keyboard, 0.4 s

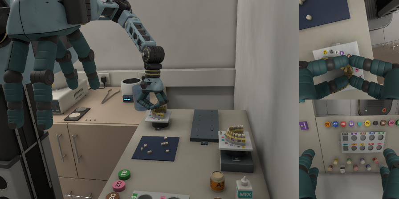R -127 114 333, 0 100 0, 23 0 97, 112, tips 19 -66 131, 19 66 131, -19 66 131, -19 -66 131. L -23 421 970, -9 98 -18, -90 -1 43, 0, tips 19 6 109, 19 -8 109, -19 -8 109, -19 8 109. Base. Camera 489, -3 36 93, 100 8 0

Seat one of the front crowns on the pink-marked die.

L> f2
